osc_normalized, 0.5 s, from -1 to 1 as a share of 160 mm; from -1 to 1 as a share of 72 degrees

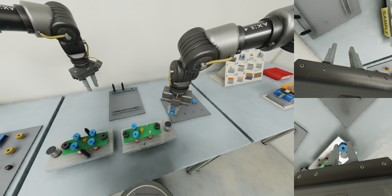R 436 -113 989, 0 0 -100, -28 -96 0, 21. L 550 299 1040, 0 0 -100, -92 39 0, 34. Base. Head 1 43. Camera 133 2 1352, 73 1 -68, 2 -100 0

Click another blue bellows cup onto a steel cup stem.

[-0.300, 0.619, 0.130, -0.003, -0.002, 0.000, 1.00, 0.000, 0.000, 0.000, 0.000, 0.000, 0.000, 0.38, 0.000, 0.000, 0.000, 0.000, 0.000]
